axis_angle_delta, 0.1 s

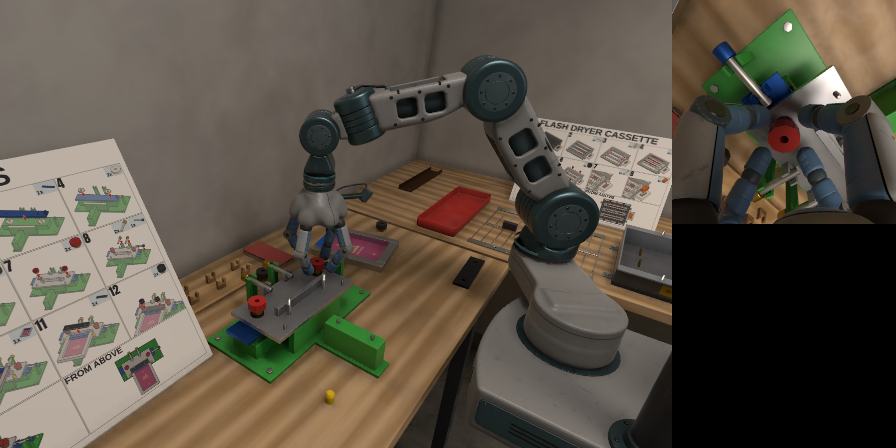R 516 90 104, 0 0 -100, -14 99 0, 44, tips 0 -31 157, 32 0 157, 0 32 157, -32 0 157. Base. Camera 78 683 551, 50 -75 -44, -82 -57 5

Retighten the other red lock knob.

position: 0.0 0.0 0.0; gripper: 3.8; thumb: 0.0 0.4 0.0; index: -0.5 0.0 0.0; middle: 0.0 -0.4 0.0; ring: 0.3 0.0 0.0
base: 0.0 0.0 0.0
